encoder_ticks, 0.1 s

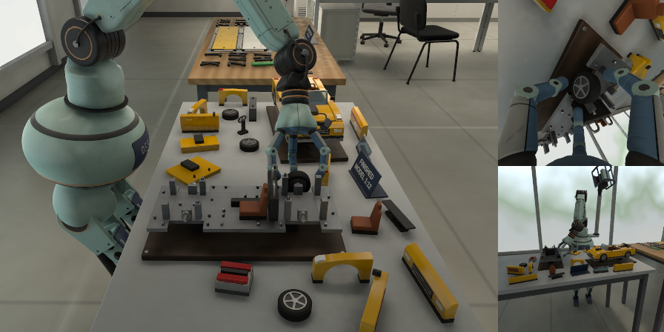R joints 19 36 99 -52 38 110, 479 -306 90, 2 -55 -84, 5 -83 55, 67, tips 0 -31 146, 44 19 146, -42 18 146. Torso joints 278. Base. Camera 396 -1084 550, -2 87 -49, 100 2 0
2262,2458,3170,1461,2475,3303,67,0,-31,146,44,19,146,-42,18,146,278,0,0,2048

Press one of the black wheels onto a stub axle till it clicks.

2261,2428,3172,1489,2495,3268,74,0,-40,146,41,23,146,-39,22,146,278,0,0,2048
